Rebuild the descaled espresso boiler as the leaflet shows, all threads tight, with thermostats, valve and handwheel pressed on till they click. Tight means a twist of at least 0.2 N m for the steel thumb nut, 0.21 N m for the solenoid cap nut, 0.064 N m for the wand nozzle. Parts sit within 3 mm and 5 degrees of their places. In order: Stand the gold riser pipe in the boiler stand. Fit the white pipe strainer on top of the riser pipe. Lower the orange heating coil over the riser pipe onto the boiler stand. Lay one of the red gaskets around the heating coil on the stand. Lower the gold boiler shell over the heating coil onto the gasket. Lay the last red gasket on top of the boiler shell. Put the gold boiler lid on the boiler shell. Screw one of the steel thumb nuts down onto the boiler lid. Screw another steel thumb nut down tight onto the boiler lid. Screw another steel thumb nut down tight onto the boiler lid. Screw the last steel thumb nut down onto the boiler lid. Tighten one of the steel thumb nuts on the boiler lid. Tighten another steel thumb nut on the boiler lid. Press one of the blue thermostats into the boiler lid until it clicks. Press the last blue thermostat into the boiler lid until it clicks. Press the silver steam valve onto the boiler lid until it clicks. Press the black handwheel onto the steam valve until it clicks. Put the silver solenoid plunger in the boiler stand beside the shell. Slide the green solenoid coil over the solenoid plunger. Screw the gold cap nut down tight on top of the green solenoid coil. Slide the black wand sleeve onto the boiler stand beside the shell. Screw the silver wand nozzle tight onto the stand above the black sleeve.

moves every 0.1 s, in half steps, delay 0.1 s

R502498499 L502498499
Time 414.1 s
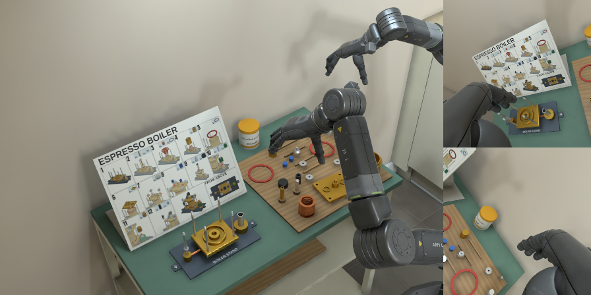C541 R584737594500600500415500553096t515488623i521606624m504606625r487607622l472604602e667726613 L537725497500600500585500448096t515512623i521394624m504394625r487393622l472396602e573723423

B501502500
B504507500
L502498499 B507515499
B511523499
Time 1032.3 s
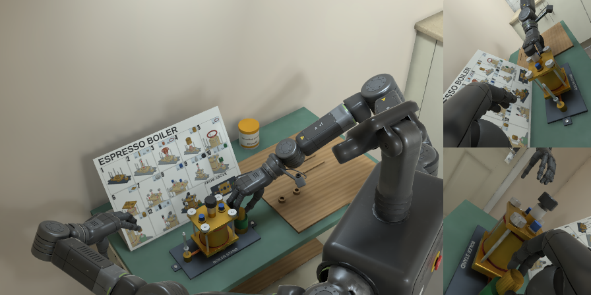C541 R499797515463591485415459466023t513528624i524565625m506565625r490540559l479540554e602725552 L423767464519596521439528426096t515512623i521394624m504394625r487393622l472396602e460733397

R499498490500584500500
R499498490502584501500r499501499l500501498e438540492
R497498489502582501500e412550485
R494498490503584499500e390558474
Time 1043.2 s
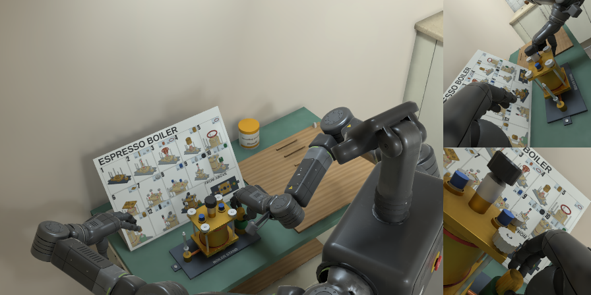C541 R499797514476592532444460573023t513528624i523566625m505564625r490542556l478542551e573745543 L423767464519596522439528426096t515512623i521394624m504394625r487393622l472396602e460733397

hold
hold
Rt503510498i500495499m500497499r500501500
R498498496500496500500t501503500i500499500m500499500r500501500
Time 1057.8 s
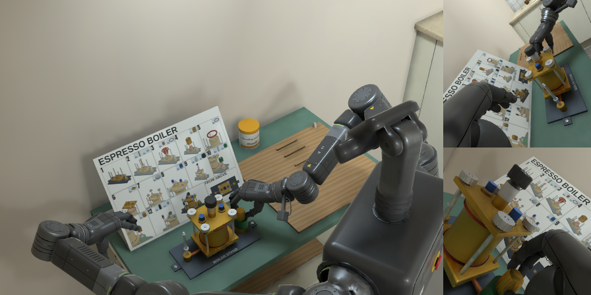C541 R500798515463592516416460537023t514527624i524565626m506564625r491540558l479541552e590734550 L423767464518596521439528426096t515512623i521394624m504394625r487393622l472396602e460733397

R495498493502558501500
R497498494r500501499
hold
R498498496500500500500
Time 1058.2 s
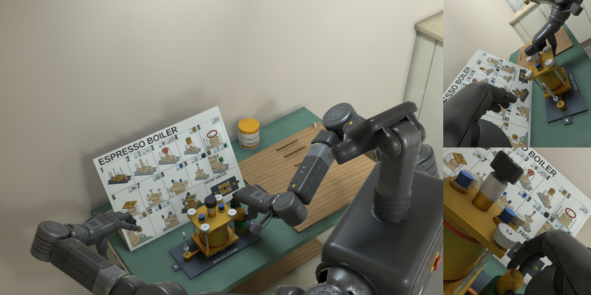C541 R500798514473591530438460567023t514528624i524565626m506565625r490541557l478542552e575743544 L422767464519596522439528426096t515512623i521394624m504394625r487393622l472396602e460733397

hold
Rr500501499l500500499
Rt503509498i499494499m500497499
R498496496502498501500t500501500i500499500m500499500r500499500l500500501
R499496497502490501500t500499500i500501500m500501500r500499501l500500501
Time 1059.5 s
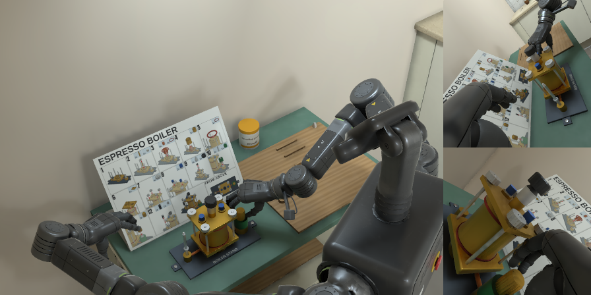C541 R499798515464592514407463500036t515521624i524572626m506571626r490541560l478540555e595727552 L423767464518596522439528426096t515512623i521394624m504394625r487393622l472396602e460733397

R499496506501410498500t500501500r500500504
R500498504500406500500m501501500r500500502l500499503
R496496502501404498500m501502500
R495496502501402498500
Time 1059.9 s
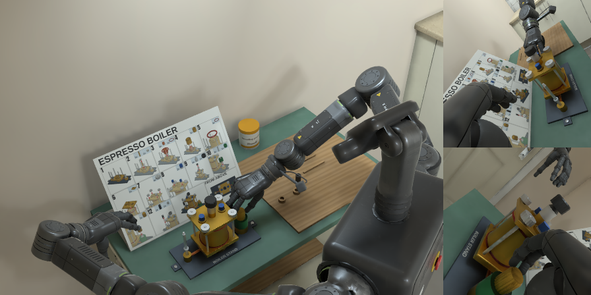C541 R499798516464593492425466443034t515522624i524572625m506570625r490540565l479539559e596719552 L423767464518596521439528426096t515512623i521394624m504394625r487393622l472396602e460733397

R493496501501398498500m501503500
R493498501501396498500
R494498499498424499500m500500499
R497496498498464499500m499499500
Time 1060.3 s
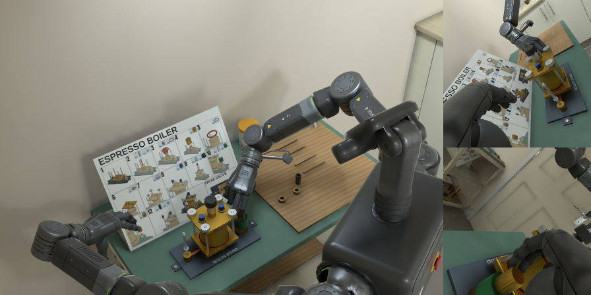C541 R499798516478593471481466408036t515522624i524572625m507573625r490540566l478539559e576721549 L423767464518596521439528426096t515512623i521394624m504394625r487393622l472396602e460733397

hold
hold
hold
R498498499502498501500t500504500i500497500m500496500
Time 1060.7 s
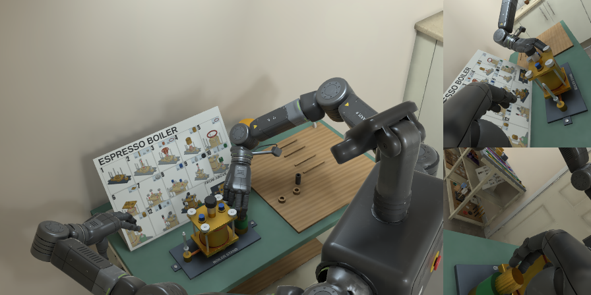C541 R499798516484593467495466406036t515522624i524572625m506572625r490540566l478539559e570723547 L423767464518596522439528426096t515512623i521394624m504394625r487393622l472396602e459733396

R498498499500496500500t500509500i500491500m500490500
R500496500500498500500t500504499i499498500m500498499
R503498499500502500500t502519495i499491498m500491497r500500498l501500498
R503498499500508500500t504534486i497483494m500485493r500500497
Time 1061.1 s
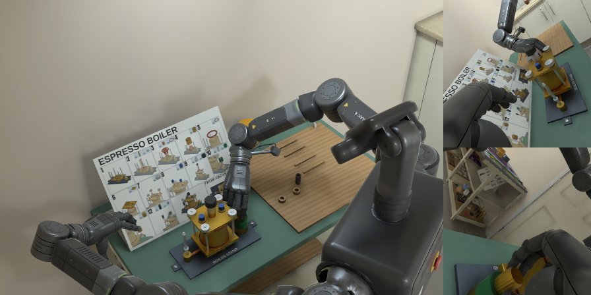C541 R498798516484593467497466406025t515527624i524567626m506565625r490540566l478539559e569723546 L422767464519596522439528426096t515512623i521394624m504394625r487393622l472396602e460733396

R504496498500518500500t506543478i497476491m499479490l501500497
R506496497500550500500t507540479r500500497
R508496493500582500500t508541478i497475490m499480490r500500497l501500498
R511498493500596500500i496474490r500500497l500500498e628506527
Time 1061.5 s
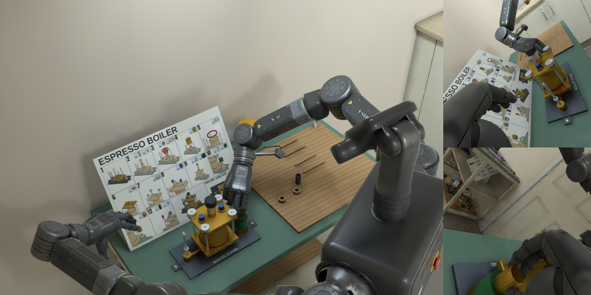C541 R498798516479593471481467408017t512533623i525567625m505561624r490540562l479539556e575722549 L422767464519596521439528426096t515512623i521394624m504394625r487393622l472396602e460733396

R511496493500596500500t510538480m501485492r500500497l500500498e611514515
R509494492499574502500t513534483i492477491m501487493l500500498
R506494494498540503500t515529486i492481493m501488494r500501497l500501498
Rt516524490i493483494m501490495l500501498
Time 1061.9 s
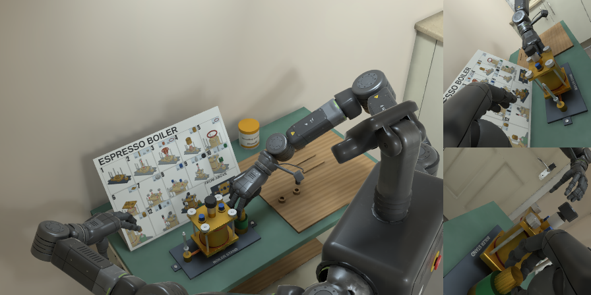C541 R499798516466593489430467436011t506537621i528565625m505560624r491540559l479539554e596722552 L423767464519596522439528426096t515512623i521394624m504394625r487393622l472396602e460733396

Rt517520492i497485495m501492496
Rt516518493i497486495m500493496r499501499l500501499
R507496492500502500500t516516494i497485495m500494497l500501499
R505496491500518500500t516516495i497484495r499501499
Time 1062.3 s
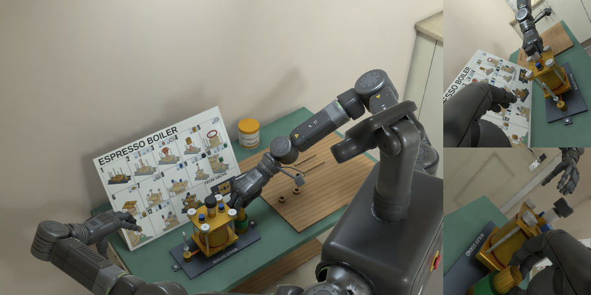C541 R499798516465593490427466440013t509536622i524566625m506560624r490541557l479540552e597722552 L422767464519596521439528426096t515512623i521394624m504394625r487393622l472396602e460733396

R506496490498532499500t516518493i497482494r500502499l500501499
R508496491498528499500t516522491i497481493m499492496
hold
Rt517524490m499492496
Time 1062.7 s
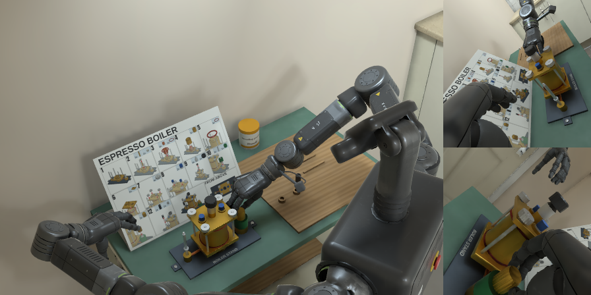C541 R499798517464593497419466452013t509535622i524566625m506559623r490543556l478542551e597719552 L423767464519596521439528426096t515512623i521394624m504394625r487393622l472396602e460733396

Ri497480493
hold
R505496491498496499500t509512496i498490497m500498499
R502498497498490499500t500499500i500499500m500501501
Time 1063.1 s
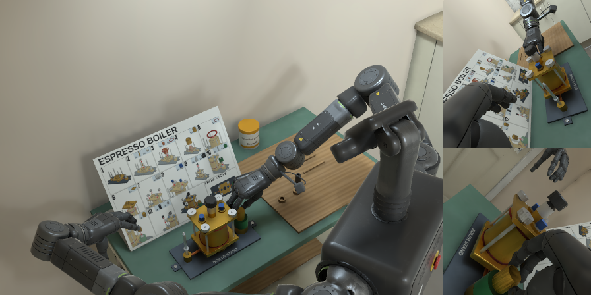C541 R499798517464593497418467453012t510535622i524566625m505557622r490543556l478542551e597718552 L422767464519596521439528426096t515512623i521394624m504394625r487393622l472396602e460733396

R501498498497490501500t500499500i500501500m500502501
Rt500498500i500501500m500503500
R501498498500498500500t501498500i500502500m500503500
Rt501497500m500504500
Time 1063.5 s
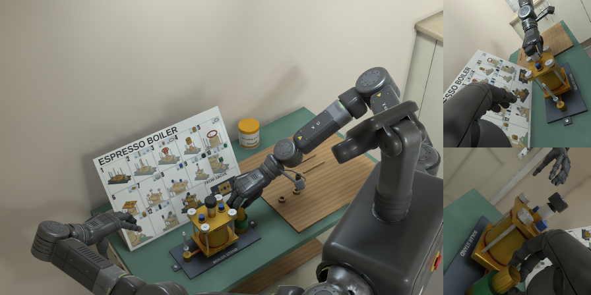C541 R499798517464593494421466450016t509533622i524569626m505558623r490543556l478542551e597720552 L423767464518596522439528426096t515512623i521394624m504394625r487393622l472396602e460733396

Rt503490501i500507499m501511501r500498504l500499503
Rt504489502i500505500m501511502r500499504
Rt504492502i500502500r500498507l501498506
Rt503498501i500498500l500499503
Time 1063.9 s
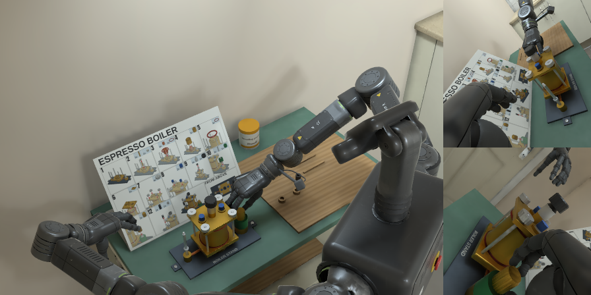C541 R499798517464593494421466449032t512525623i524574625m506568624r490542559l478541553e597720552 L423767464519596521439528426096t515512623i521394624m504394625r487393622l472396602e460733397

Rm501503501r500500503l500500503
R499498497500496500500m501503501r500500502l500500502
R500498496500482500500i500499500m501504501r500500502
R501498494500466500500
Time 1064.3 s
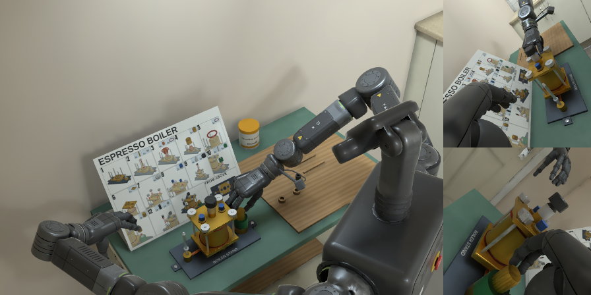C541 R499798517464593494421466449034t515522624i524572625m506570625r490541564l478540557e597720552 L423767464518596521439528426096t515512623i521394624m504394625r487393622l472396602e460733397

R501496494502452501500r500500502l501500501
R501496494503446499500m500503500
R501498494501462498500
Rl500499501
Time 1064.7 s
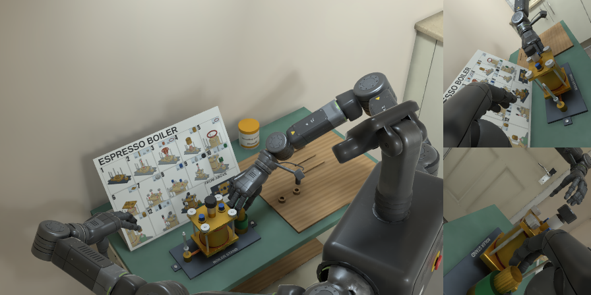C541 R499798516467593484439466428035t515522624i524572625m507572626r490541566l479540559e595724552 L423767464518596521439528426096t515512623i521394624m504394625r487393622l472396602e460733397

R501498494500496500500
R500496496
hold
R499496495501498498500t500506500i500495500m500494500
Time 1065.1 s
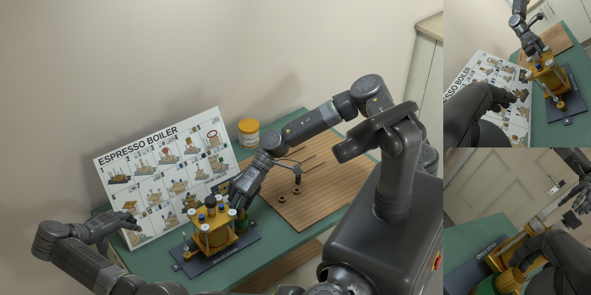C541 R499798516468593481445465424035t515522624i524571625m507573626r490541566l479539560e593725552 L423767464518596521439528426096t515512623i521394624m504394625r487393622l472396602e460733397

R499496495501496498500t500510500i500489500m500488500
R499498495t501511498i499495499m499494498r500500499l500500499
R500498496502500501500t503526491i498489496m499490495r500500497l501500498
R500498496502504501500t505539481i497483493m499485491l501500497
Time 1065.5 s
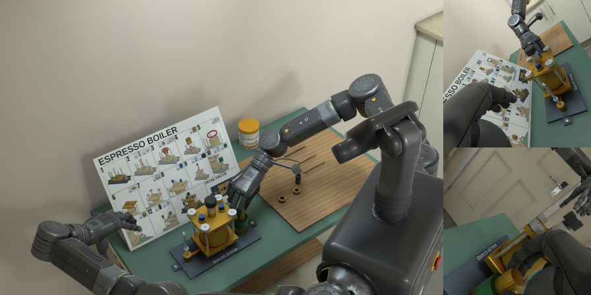C541 R499798515469593481446466423024t515527625i524566625m506566625r490541566l478539559e592725552 L423767464519596522439528426096t515512623i521394624m504394625r487393622l472396602e460733397

R500496496500510500500t506542479i497480493m499483492r500500497
R501494494500526500500t507541478i497479491m499482491r500500497l501500497
R500494491499546502500i497478491r500500497
R500494491499548502500t509539479m501483492r500500497l500501498
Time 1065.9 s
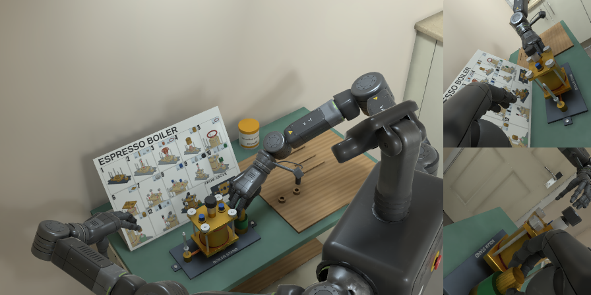C541 R499798516467593486436467430018t512532623i523566625m504564624r490540562l479539556e594724552 L423767464518596521439528426096t515512623i521394624m504394625r487393622l472396602e460733397

R499494493499528502500r500500497l500500498
hold
Rt511538480r500501497l500501498
hold
R499494493499506502500t511536482i497479492m499484492
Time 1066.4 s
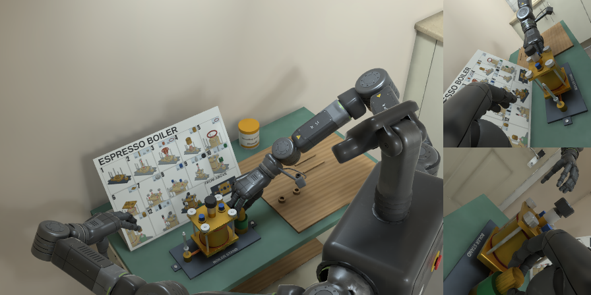C541 R499798516465593492425467442018t510532623i524566625m506564624r491540558l479539553e597721552 L423767464518596521439528426096t515512623i521394624m504394625r487393622l472396602e460733397

R499494490499532502500r499501499l500501499
R498494487499560502500
R500494488499552502500t512535483i496480493m499485493r499501499l500501499e484478500
R500494491500526500500
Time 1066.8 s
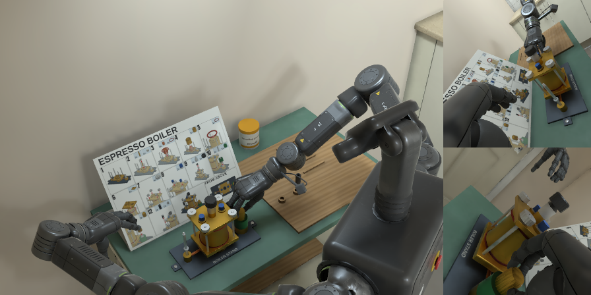C541 R499798515464593499415466460018t510532623i525565624m506564624r490542557l478541551e595717552 L423767464518596521439528426096t515512623i521394624m504394625r487393622l472396602e460733397

hold
Rt513534483m501487493r500501499
hold
R498494492499512502500
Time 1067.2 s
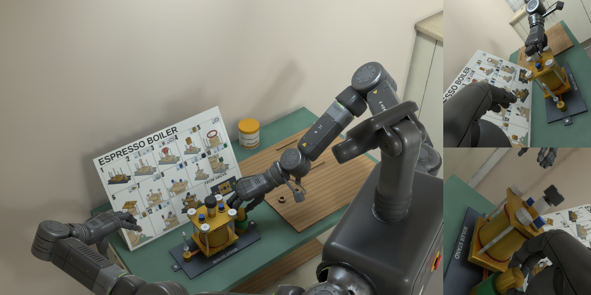C541 R500798515464593503411467469018t512531623i523566625m505563624r490542556l478542551e594715552 L423767464518596521439528426096t515512623i521394624m504394625r487393622l472396602e460733397

R495494488500544504500t510534484i497480492m500487494e491530500
R498496487501562503500m500488494e488554498
R500496488500542500500t510536483e490544497
R499496490500516500500e494518499
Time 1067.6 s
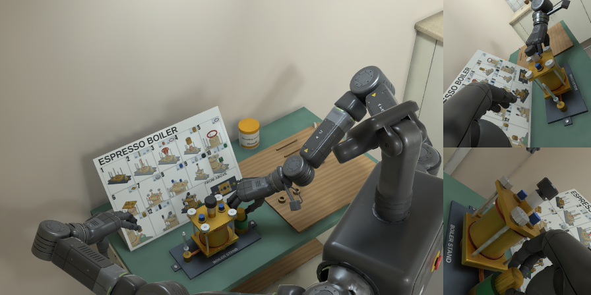C541 R500798515466593512406466492019t513531623i523565625m506563624r490543556l478542551e593720552 L423767464518596521439528426096t515512623i521394624m504394625r487393622l472396602e460733397

hold
Rt513536482m499487493
R499494493499502502500
R498494492499528502500e482532495
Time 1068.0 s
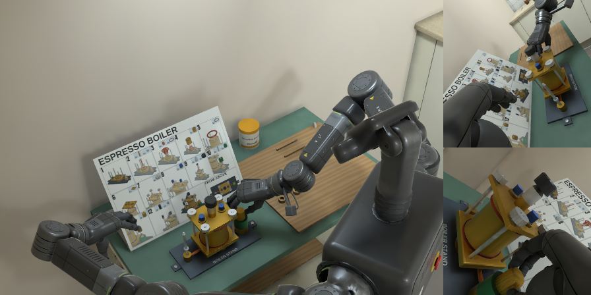C541 R500798515467593515406467499019t511531623i523565625m506563624r490543556l478542551e592722552 L423767464518596521439528426096t515512623i521394624m504394625r487393622l472396602e460733397

R496496491501560503500t514537482i497479492m500486493
R497496489501556503500
R498494492501530503500t517537481
R499494493499508502500
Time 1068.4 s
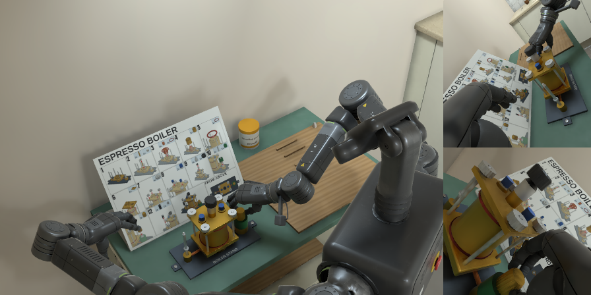C541 R499798515472593524409467525017t508532622i523565624m505563624r490543556l478542551e585729550 L423767464518596521439528426096t515512623i521394624m504394625r487393622l472396602e460733397

Rt519535482m500489494
R499492490
R497492489499508502500t518533483m500490495
R498492487499524502500
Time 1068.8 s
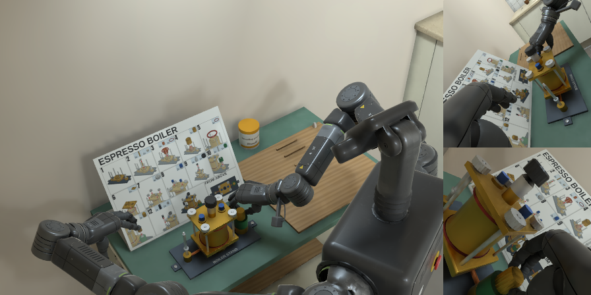C541 R500798516473593524410467528016t509533622i523566625m505561623r490543556l478542551e585730550 L423767464518596521439528426096t515512623i521394624m504394625r487393622l472396602e459733396

R496492486499532502500
R496492486501522503500t519533484i497478491m500492496
hold
R498492487499502502500
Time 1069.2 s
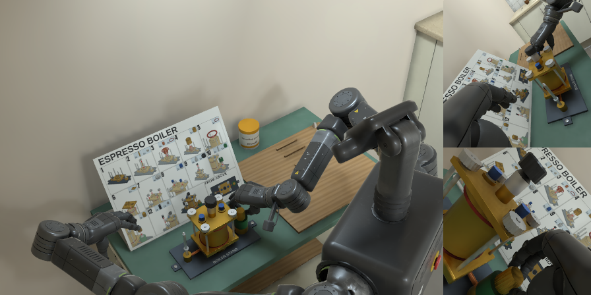C541 R500798516478593529416467542015t508534622i523565625m505560623r490543556l478542551e579733548 L423767464518596521439528426096t515512623i521394624m504394625r487393622l472396602e459733396

Rt520531484i498479491m501494497
Rt519529485m501499500
Rt514524489i499481493
R495492488499494502500t507510497i500492498
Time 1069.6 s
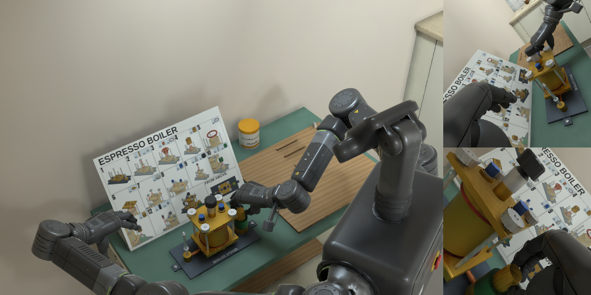C541 R501799516478593529416467544012t511535622i521566625m506557621r490543556l478542551e579734548 L423767464518596521439528426096t515512623i521394624m504394625r487393622l472396602e459733396

R499492493499488502500t499500500i500500501m499500499e515486506
R500492496t500499500i500501500m499501499e515488506
R500492496499494502500t500499500i499501500m499502500e508494502
Rt501499500i500502499m500502500e502498501
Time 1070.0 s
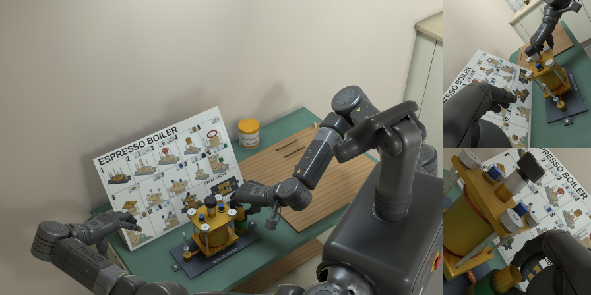C541 R500798516476593527414467539016t510533622i521568625m505558621r490543556l478542551e581732549 L423767464518596522439528426096t515512623i521394624m504394625r487393622l472396602e460733396

Rt502496500i500504500m500505501r500500501
R500496496t504489501i501508500m501511502r500499502l500499501
Rt505488501i502506500m501514503r500498506l501498505
Rt504492501i502502500m502510502r500499504l500498504
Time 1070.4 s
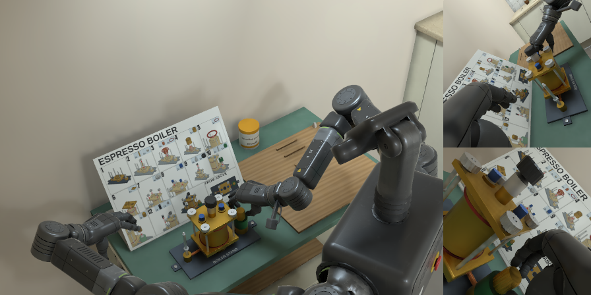C541 R500798516476593527414466539031t512525623i522575625m505567623r490542557l478541551e581731549 L423767464518596522439528426096t515512623i521394624m504394625r487393622l472396602e460733396

Rt502498501i502498500m501503501l501498504
Rt500501501i501496500r500498504l501498503
R504498500l501499503
Rt500501500
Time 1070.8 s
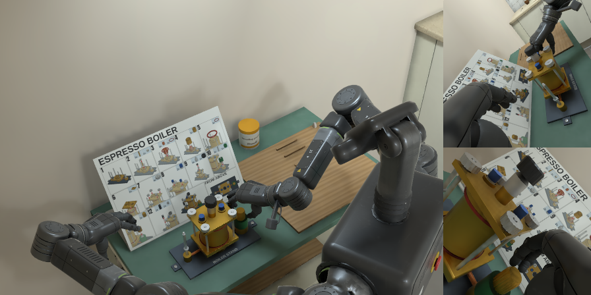C541 R500798516476593527414466539037t515521624i524573625m506573625r490540563l479538557e581732549 L423767464519596522439528426096t515512623i521394624m504394625r487393622l472396602e460733397

R504498500r500500502
Rm500500501l500501501
Rr500501501
Rr500501501l500501501
Rm500499500
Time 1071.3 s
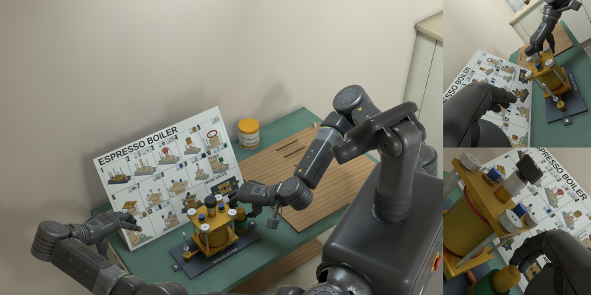C541 R501798516476593527414466539036t515522624i524572625m506573626r490540566l479539559e582732549 L423767464519596522439528426096t515512623i521394624m504394625r487393622l472396602e460733397

hold
R500498500500494500500
R500498500500480500500
R502498501500460500500
R503498499500436500500e567460515
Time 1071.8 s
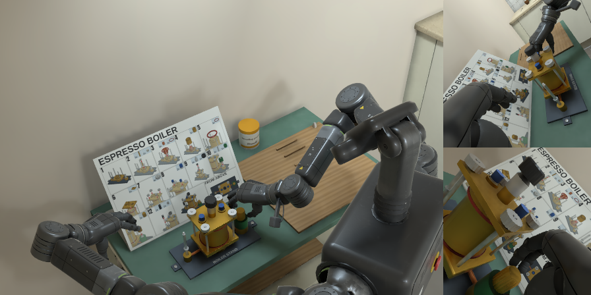C541 R500798516474593525411467530036t515522624i524572625m506572626r490540566l479539559e584731550 L423767464519596522439528426096t515512623i521394624m504394625r487393622l472396602e460733397

R502498501500420500500
R500496500499412502500
R498496499499410502500
R500498500499430502500
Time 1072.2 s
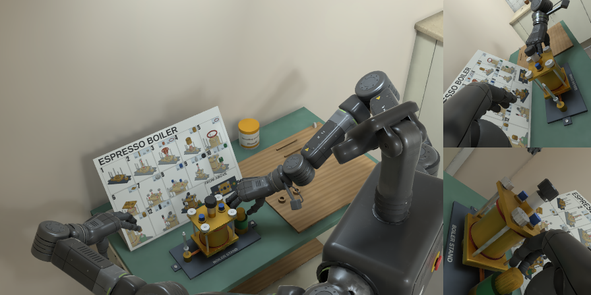C541 R500798515464593507408466478036t515522624i524572625m506572626r490540566l479539559e597723552 L423767464518596522439528426096t515512623i521394624m504394625r487393622l472396602e460733397

R500496500500462500500
hold
hold
hold
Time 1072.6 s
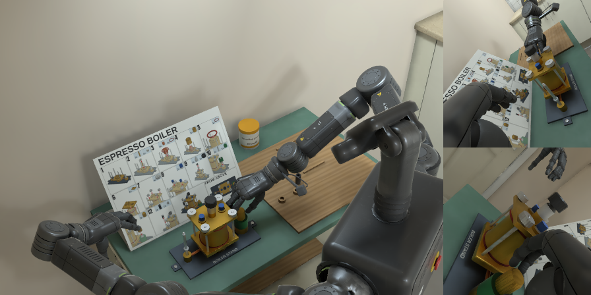C541 R500798515464593498416466457035t515522624i524572625m506571625r490540566l479539559e598719553 L423767464518596521439528426096t515512623i521394624m504394625r487393622l472396602e460733397

R499500497500498500500t500502500i500498500m500497500
R497500498t500508500i500492500m500495500
Rt500511500i500489500m500495500
R499498497500502500500t500506500i500495500m500495500
R501498498500506500500t500498500i499500500m500495500
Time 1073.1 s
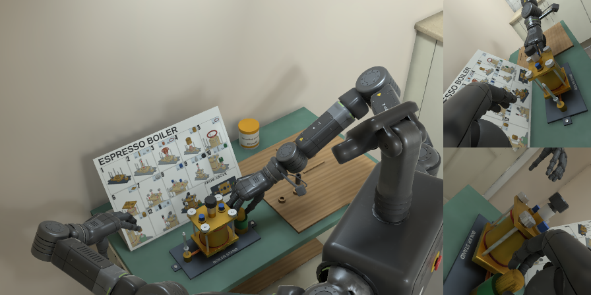C541 R499798515464593497417466456025t515526625i524565625m506566625r490540566l479539559e597719552 L423767464519596521439528426096t515512623i521394624m504394625r487393622l472396602e460733397

R501498498500516500500t502518495i498492498m500492497r500500499l500500499
R500498496500536500500t504536486i497482494m499485493r500500497l500500497e498512499
R501498494500552500500t505539483i498481493m499484492l501500497
R500496496502538501500t506536484r500500497
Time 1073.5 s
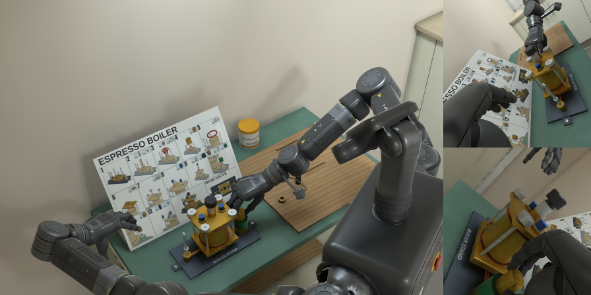C541 R499798515464593502412467467021t514528624i523564625m506564625r490540565l478539558e598720552 L423767464519596521439528426096t515512623i521394624m504394625r487393622l472396602e460733397

R500496500502516501500t509537483i497482493m500483491r500500497l501501498
R500496500t511538482i496482493m499481490l501501498
Rt511537483i496483493m499482490r500500497l500500498
Rt511534485i497484494m499483491r500500497l500500498
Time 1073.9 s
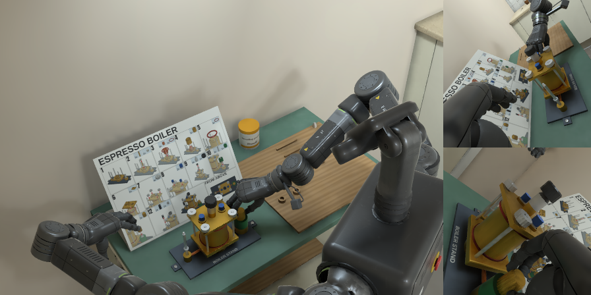C541 R499798514465593508407467482019t510529624i524562625m506564625r490540561l479540555e597722552 L423767464518596522439528426096t515512623i521394624m504394625r487393622l472396602e460733397

R500496500499508502500t512530488i497486495m500485493l500500498
R500496500499518502500t512528489i497487495m499486493r500501497l500501498
R501496498499520502500t512527490i497488496m499487494
R501496498502514501500t512526491l500501499
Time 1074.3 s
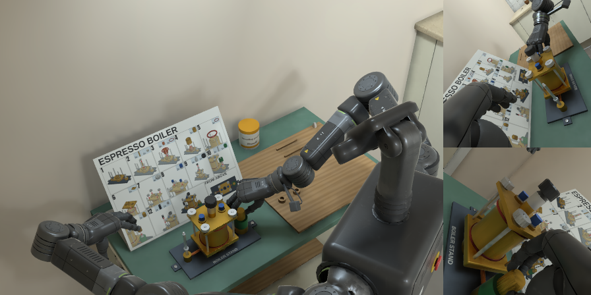C541 R499798515465593511406466489020t510529624i524563625m507565625r490541558l479540552e596724552 L423767464518596522439528426096t515512623i521394624m504394625r487393622l472396602e460733397

Rt512526491r500501499l500501499
Rt512526490i498486495
hold
R502496497499502502500t512529489i497485495r499501499
R501496494499512502500t513530488i496484494m499487494
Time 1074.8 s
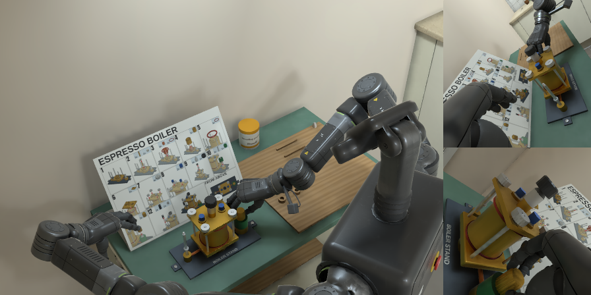C541 R499798515466593513406467493020t512529624i525564625m506563625r490542556l478542551e595724552 L423767464518596521439528426096t515512623i521394624m504394625r487393622l472396602e460733397

R501496494499522502500i496483494
R501496494500518500500r500501500
Rt514530488
hold
